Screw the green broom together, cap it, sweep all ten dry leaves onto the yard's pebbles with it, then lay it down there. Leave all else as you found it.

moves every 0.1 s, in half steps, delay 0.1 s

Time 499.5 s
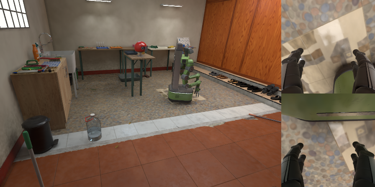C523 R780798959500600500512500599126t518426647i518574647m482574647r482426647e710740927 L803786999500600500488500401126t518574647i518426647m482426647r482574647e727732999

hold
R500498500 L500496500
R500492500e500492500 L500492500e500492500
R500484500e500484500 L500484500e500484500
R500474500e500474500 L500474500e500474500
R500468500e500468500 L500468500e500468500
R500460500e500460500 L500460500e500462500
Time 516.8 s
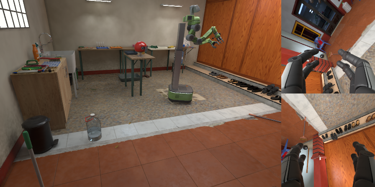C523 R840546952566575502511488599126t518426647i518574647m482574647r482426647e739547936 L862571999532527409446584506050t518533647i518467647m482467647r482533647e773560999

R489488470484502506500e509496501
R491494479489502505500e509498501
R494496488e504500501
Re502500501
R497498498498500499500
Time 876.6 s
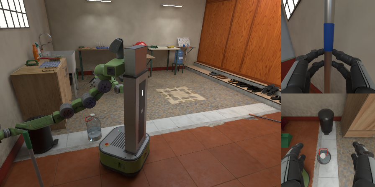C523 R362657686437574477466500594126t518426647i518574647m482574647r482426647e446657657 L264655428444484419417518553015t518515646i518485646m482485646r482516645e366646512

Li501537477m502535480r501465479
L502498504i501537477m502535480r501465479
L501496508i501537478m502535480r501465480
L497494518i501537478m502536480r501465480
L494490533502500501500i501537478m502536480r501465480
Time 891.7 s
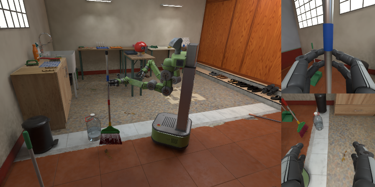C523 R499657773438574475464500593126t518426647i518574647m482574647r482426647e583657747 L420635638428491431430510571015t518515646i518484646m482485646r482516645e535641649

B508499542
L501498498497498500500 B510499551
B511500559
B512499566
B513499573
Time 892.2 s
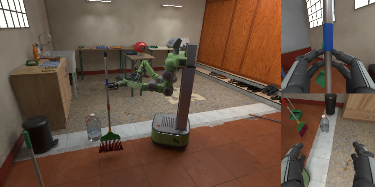C523 R479657755443574465448501586126t518426647i518574647m482574647r482426647e568657744 L424635608442491419419510557015t518515646i518484646m482485646r482516645e535641641

B515499579
B515500583
B516499584
B516499584
B516499584
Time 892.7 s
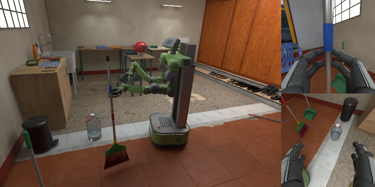C523 R453657718455574450426500567126t518426647i518574647m482574647r482426647e543657733 L443635562467491406406510532015t518515646i518484646m482485646r482516645e540641625

B515500583
B514500579
B514499573
B513499567
B511499559
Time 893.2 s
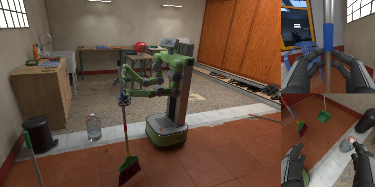C523 R440657676471574440410500544126t518426647i518574647m482574647r482426647e521657715 L473635523495491401401511504015t518515646i518485646m482485646r482516645e549641610

B509500551
B507499542
B506499532
B504499521
B502500510
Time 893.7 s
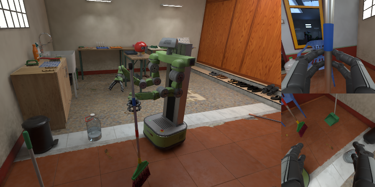C523 R437657651480574436404500530126t518426647i518574647m482574647r482426647e511657702 L494635506510491401401511489015t518515646i518485646m482485646r482516645e556641603

B501500506
B502500511
B504500523
B506499535
B508499545
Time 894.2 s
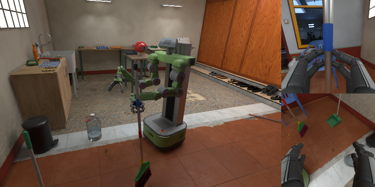C523 R437657643484574435403500524126t518426647i518574647m482574647r482426647e508657697 L502635501516491402402510483015t518515646i518484646m482485646r482516645e558641601

B510499553
B511499561
B512499569
B513499575
B514500580
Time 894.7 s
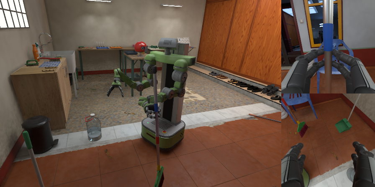C523 R442657610498574433400500503126t518426647i518574647m482574647r482426647e500657680 L535635485536491407408510463015t518515646i518484646m482485646r482516645e568641595

B515500583
B515499585
B515499584
B515499583
B514499580
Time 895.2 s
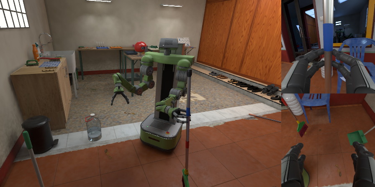C523 R460657568518574435403500474126t518426647i518574647m482574647r482426647e496657651 L586635475562491422422510438015t518515646i518484646m482485646r482516645e585641591

B513499577
B512499571
B512499565
L500496503 B510499557
B509500548
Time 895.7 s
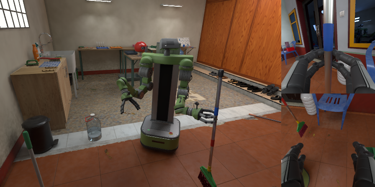C523 R486657536534574442413500450126t518426647i518574647m482574647r482426647e499657626 L631635479580491440441511420015t518515646i518485646m482485646r482516645e601641591

B507500537
B505500527
B502499516
hold
hold
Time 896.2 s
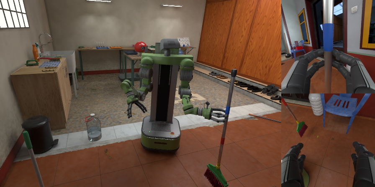C523 R498657526540574446419500441126t518426647i518574647m482574647r482426647e502657614 L649635484585491449450511414015t518515646i518485646m482485646r482516645e609641592

hold
hold
hold
hold
hold
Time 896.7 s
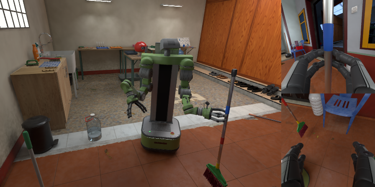C523 R498657526540574446419500441126t518426647i518574647m482574647r482426647e502657614 L649635484585491449450510414015t518515646i518484646m482485646r482516645e608641592

hold
Lt501474487i500537477
hold
hold
hold
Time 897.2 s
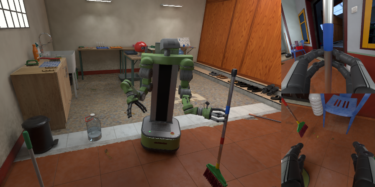C523 R498657526540574446419500441126t518426647i518574647m482574647r482426647e502657614 L649635484585491449450511414015t518515646i518484646m482485646r482516645e608641592

hold
hold
hold
hold
hold
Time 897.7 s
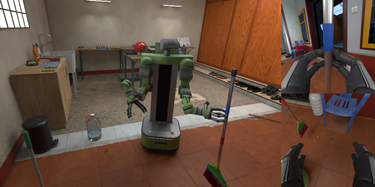C523 R498657526540574446419500441126t518426647i518574647m482574647r482426647e502657614 L649635484585491449450511414015t519515646i518484646m482485646r482516645e608641592

hold
hold
hold
L488500496e494506491
L475502487501498496500
L454506475502498494500
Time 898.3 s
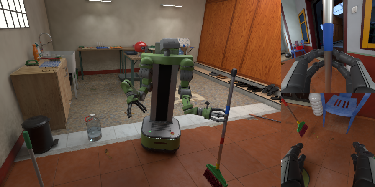C523 R498657526540574446419500441126t518426647i518574647m482574647r482426647e502657614 L648635484585491449450510414015t519515646i518484646m482485646r482516645e608641592

L437510465502498494500
L428516460502498494500
L429518462503498492500
L444524472502498494500
L461532482
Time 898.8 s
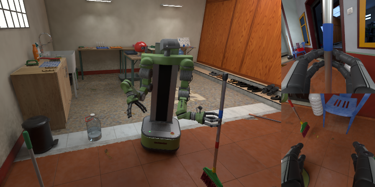C523 R498657526540574446419500441126t518426647i518574647m482574647r482426647e502657614 L633639475586487451453514413015t519515646i518484646m482486646r482516645e600640580

L475540490
L484542496
L487542498
L488538496
L490528497
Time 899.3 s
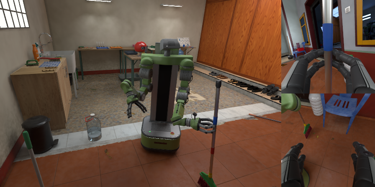C523 R498657526540574446419500441126t518426647i518574647m482574647r482426647e502657614 L626650472586486451453515413015t519515646i518484646m482486646r482516645e596642574

L496516499
L499508502501500498500
hold
hold
hold
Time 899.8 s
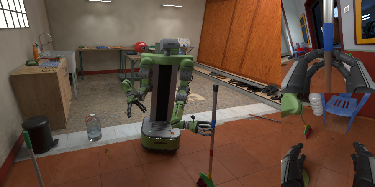C523 R498657526540574446419500441126t518426647i518574647m482574647r482426647e502657614 L624653471586486451453516413015t519515646i518485646m482485646r482516645e595643572

hold
hold
B501497500
B505489500
B511478500
B518465500
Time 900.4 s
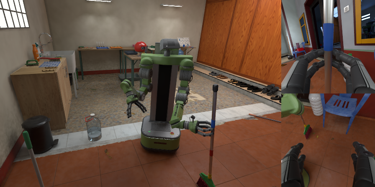C523 R497657526539574446419500441126t518426647i518574647m482574647r482426647e501657613 L623654471586486451453516413015t519515646i518485646m482485646r482516645e593643572

B523455500
B526447500
B528443499
B530440499
B530441500
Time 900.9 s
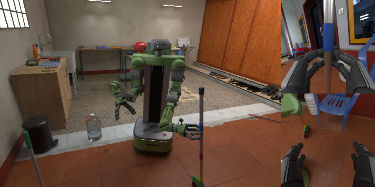C523 R472657516540574446419500441126t518426647i518574647m482574647r482426647e476657604 L598655461586486451453516413015t518515646i518485646m482485646r482516645e569643563

L502498501499500502500 B528444500
B525450500
B520458499
B515469500
L505496503 B510481500
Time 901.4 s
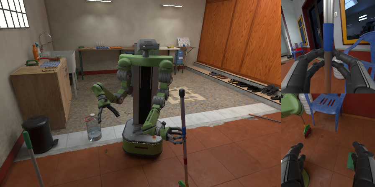C523 R443657506540574446419501441126t518426647i518574647m482574647r482426647e448657594 L569654451586486451453516413015t518515646i518485646m482485646r482516645e540643552

L505496503 B504493499
B499501493
B494506482
B491510469
B489514456
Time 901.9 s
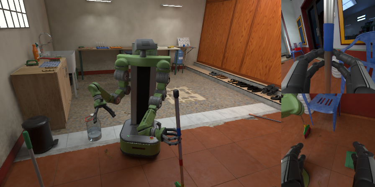C523 R437657506538574445418500443126t518426647i518574647m482574647r482426647e443657594 L562654449585486449451516414015t518515646i518485646m482485646r482516645e534643551

B487518446
B484521437
B482523430
B481525424
B480527420
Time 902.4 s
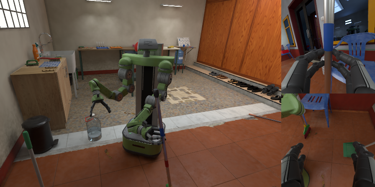C523 R423657529527574439408500460126t518426647i518574647m482574647r482426647e446657614 L534654448573486433435516425015t518515646i518485646m482485646r482516645e528643553

B480527418
B480527419
B481526422
B482525427
B483522433
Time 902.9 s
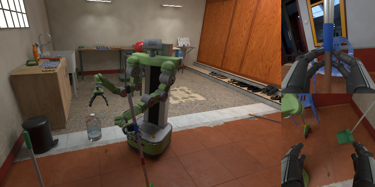C523 R412657565508574433401501488126t518426647i518574647m482574647r482426647e459657640 L495654456552486415417516447015t518515646i518485646m482485646r482516645e519643558

B485519442
B488515452
B491512463
B494508475
B497504488
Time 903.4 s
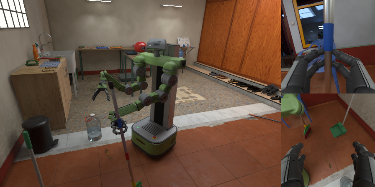C523 R411657591495574433400500508126t518426647i518574647m482574647r482426647e471657655 L471654467534486407408516464015t518515646i518485646m482485646r482516645e514643563

B498502493
B496504487
B492508473
Lt499473486i501536478m501536479r501465480 B489513460
B487517449
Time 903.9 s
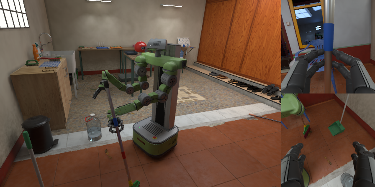C523 R411658598492574434401501513126t518426647i518574647m482574647r482426647e475657659 L464655471528486405406516469015t518515646i518485646m482485646r482516645e513643565

B485520440
B482522432
B481524425
B480526420
B480527418
